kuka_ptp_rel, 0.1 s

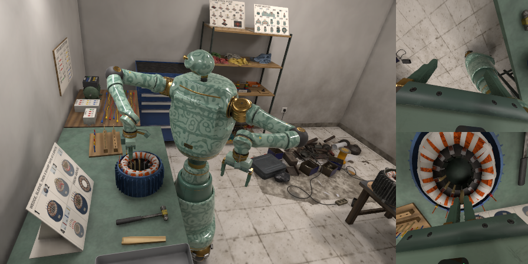R joints -62 147 52 109 120 -71 -48, 443 -173 991, 0 0 -100, 72 69 1, 10. L joints 69 82 -62 130 127 -114 84, 339 358 1040, -1 -1 -100, 0 -100 1, 110. Torso joints 370. Base. Camera 1245 585 1772, -78 -38 -49, -49 86 11

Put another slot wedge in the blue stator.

R: PTP_REL {A1 0.01, A2 -0.21, A3 -0.07, A4 0.16, A5 -0.30, A6 0.31, A7 0.22}
R: GRIP(0.0)
L: PTP_REL {A1 -0.03, A2 0.03, A3 0.00, A4 -0.05, A5 -0.03, A6 0.06, A7 -0.11}
